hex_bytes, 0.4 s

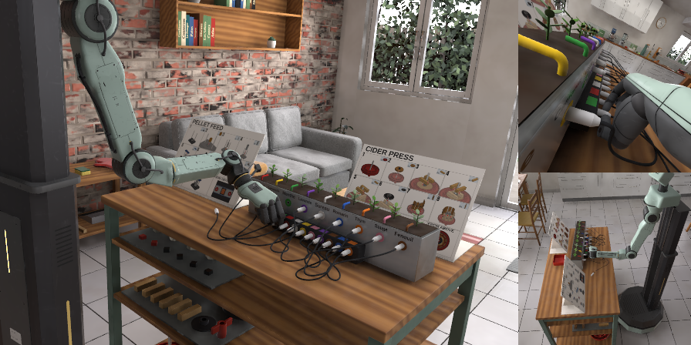R 83 591 1434, 35 94 -5, 55 -25 -80, 0, tips 20 42 128, 25 66 131, 8 54 76, -14 52 68. Base. Camera 1468, 2 28 96, 100 -5 0

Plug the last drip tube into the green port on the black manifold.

8178097E8800800800FFF800800800800800800800800800800800800800800800
